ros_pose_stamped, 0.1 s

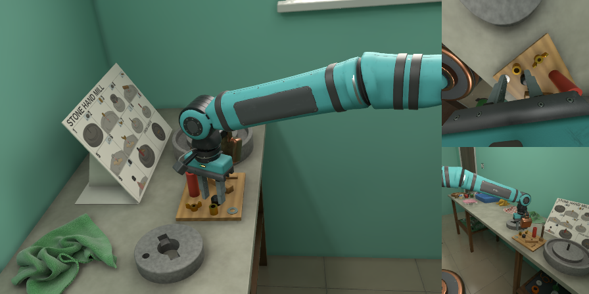R 727 -33 66, 0 0 -100, 99 -17 0, 38. Camera 305 755 736, 38 -77 -51, -92 -38 -10
pose: {position: {x: 0.7266, y: -0.0326, z: 0.0664}, orientation: {x: -0.764, y: -0.645, z: 0.002, w: 0.001}}
gripper: {position: 0.0378}

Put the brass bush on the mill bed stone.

pose: {position: {x: 0.7285, y: -0.0296, z: 0.0584}, orientation: {x: -0.766, y: -0.643, z: 0.000, w: 0.002}}
